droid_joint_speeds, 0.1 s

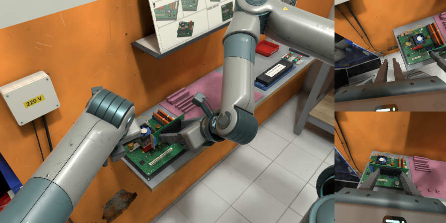R joints 102 -6 -109 124 -130 101 132, 526 99 958, 77 -1 -64, 0 -100 1, 74. L joints 91 66 -83 131 -104 82 56, 549 312 990, 40 -7 -91, -17 -98 0, 19. Torso joints 666. Base. Camera 122 486 1533, 56 -50 -66, -68 -73 -2

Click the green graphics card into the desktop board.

[-0.20, -0.21, -0.14, -0.22, -0.14, -0.01, 0.06, 0.51, 0.00, -0.01, 0.00, 0.00, 0.00, 0.01, 0.01, 0.85, 0.001, 0.000, 0.000, 0.00]
